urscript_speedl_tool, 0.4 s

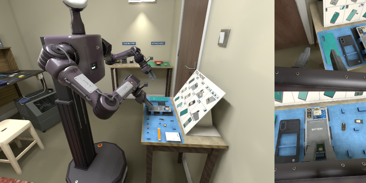R 88 480 796, 68 73 -7, -8 -1 -100, 19. L 135 368 1063, 59 77 -24, -37 0 -93, 50. Base. Camera 535, -1 42 91, 100 2 0

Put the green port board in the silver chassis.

speedl(in_tool([-0.011, 0.000, 0.011, -0.02, 0.09, -0.01]), a=5) # right
rq_move(194) # right
speedl(in_tool([0.000, 0.000, 0.000, 0.00, 0.00, 0.00]), a=5) # left
rq_move(140) # left
set_base([0.000, 0.000, 0.000])
